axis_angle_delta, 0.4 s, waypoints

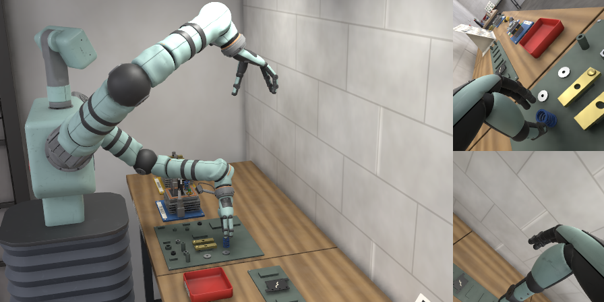R 484 -284 1464, 0 0 -100, 100 0 0, 81, tips 13 -10 103, 18 89 104, 3 90 105. L 468 4 937, 0 0 -100, -2 100 0, 32, tips 13 -17 105, 20 -62 105, 6 -61 105. Base. Camera 85 -1639 1756, 22 93 -30, 97 -24 -3

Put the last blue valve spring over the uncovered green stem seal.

right position: 0.0 0.0 0.0
left position: 0.0 0.0 -2.4; thumb: -0.1 -0.1 0.0; index: 0.0 0.0 0.0; middle: 0.0 0.0 0.0
base: 0.0 0.0 0.0
